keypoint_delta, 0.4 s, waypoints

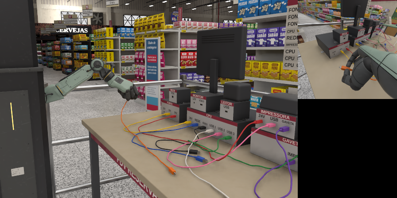R -99 272 1484, 27 87 40, 84 -1 -55, 0, tips 24 42 128, 25 68 131, 8 55 76, -14 52 67. Base. Camera 382, 0 18 98, 100 1 0

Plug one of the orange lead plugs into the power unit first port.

R547538506534500478520500476t503517492i503483490m500500500r500500500 B500500500
